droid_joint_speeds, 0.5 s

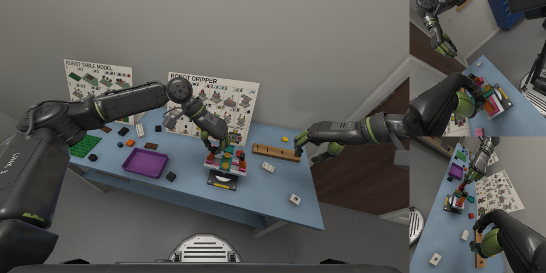R joints 80 95 -71 128 107 -61 -20, 343 -307 1042, 1 -1 -100, 64 77 0, 25, tips 15 27 124, 24 67 125, 7 67 125, -10 40 66, -22 39 59. L joints 85 26 -84 97 112 -65 -43, 397 -33 1001, -3 -3 -100, 32 95 -4, 9, tips 14 -35 124, 23 -59 125, 5 -60 125, -10 -43 56, -22 -42 51. Torso joints 437. Base. Head 0 49. Camera 101 -2 1403, 66 0 -75, 0 -100 0

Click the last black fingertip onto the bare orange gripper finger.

[0.00, 0.00, 0.00, 0.00, 0.00, 0.00, 0.00, 0.74, 0.000, 0.000, 0.000, 0.000, 0.000, 0.000, 0.000, 0.000, 0.000, 0.000, 0.000, 0.000, 0.000, 0.000, 0.000, 0.02, 0.01, -0.03, 0.03, -0.01, 0.05, 0.06, 1.00, 0.000, 0.000, 0.000, 0.000, 0.000, 0.000, 0.000, 0.000, 0.000, 0.000, 0.000, 0.000, 0.000, 0.000, 0.000, 0.000, 0.000, 0.000, 0.000, 0.00, 0.00]
